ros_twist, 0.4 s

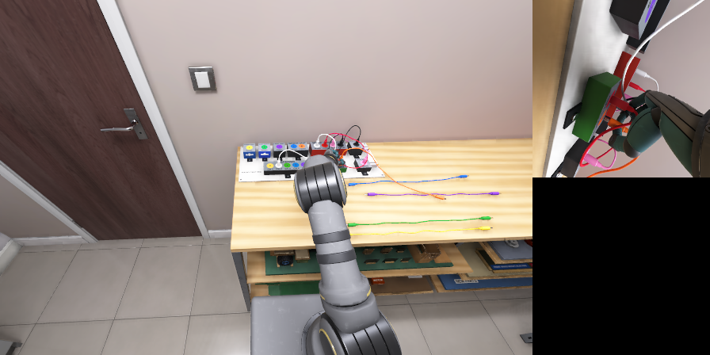R 663 -178 60, 27 -88 -40, 96 27 6, 2, tips 14 27 91, 16 45 93, 6 38 54. Base. Camera 20 156 645, 68 -3 -73, -4 -100 0

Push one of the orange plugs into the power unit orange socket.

twist: {linear: {x: -0.001, y: 0.000, z: -0.010}, angular: {x: -0.01, y: -0.01, z: 0.00}}
gripper: {position: 0.000}
thumb: {thumb_x: -0.001, thumb_y: 0.004, thumb_z: -0.002}
index: {index_x: 0.000, index_y: -0.003, index_z: -0.002}
middle: {middle_x: 0.000, middle_y: 0.000, middle_z: 0.000}
cmd_vel: {linear: {x: 0.000, y: 0.000}, angular: {z: 0.000}}
